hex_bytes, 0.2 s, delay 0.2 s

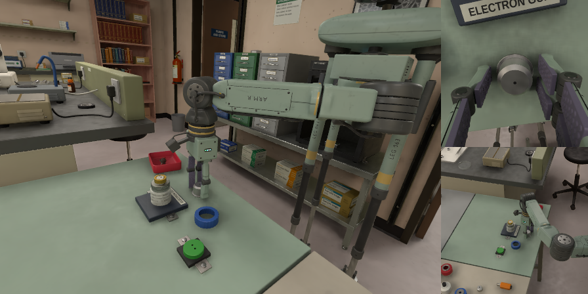R -37 311 501, 0 100 0, -45 0 90, 50. Camera 333, 2 36 93, 100 -6 0

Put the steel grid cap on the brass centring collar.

8007FE804800800800F5E
